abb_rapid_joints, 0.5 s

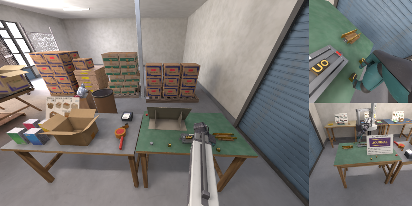R joints 36 89 41 -35 -75 73, 460 -419 70, 1 0 -100, -24 -97 0, 20, tips 15 21 122, 16 74 123, 6 36 87, -9 32 78, -18 32 70. Torso joints 582. Base. Camera 40 146 786, 83 -23 -51, -27 -96 0
MoveAbsJ [36.1,88.7,41.2,-34.8,-75.3,73.2], vmax, fine, tool0;
g_MoveTo 19.6;
Set_thumb [14.9,20.8,122.2];
Set_index [15.6,74.5,123.3];
Set_middle [6.0,36.3,87.1];
Set_ring [-9.0,31.8,78.5];
Set_little [-18.2,31.8,70.0];
Set_torso [581.9];
Set_base [0.0,0.0,0.0];

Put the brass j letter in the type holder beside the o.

MoveAbsJ [36.0,86.6,51.4,-36.4,-79.0,81.0], vmax, fine, tool0;
Set_thumb [15.0,20.9,122.2];
Set_index [15.5,74.5,123.6];
Set_ring [-9.0,31.6,77.9];
Set_little [-18.0,32.1,70.6];
Set_base [0.1,0.2,0.0];
